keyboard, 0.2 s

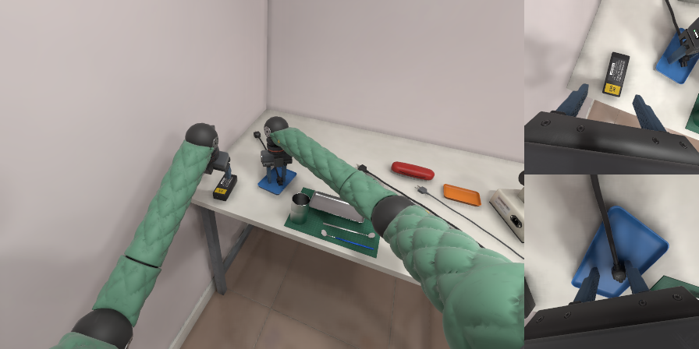R 57 723 825, 3 99 -17, 98 0 19, 46. L -156 609 729, 4 91 41, 96 8 -26, 80. Camera 1541, 0 65 76, 100 0 0

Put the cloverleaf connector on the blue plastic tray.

R> r15 w1 i2
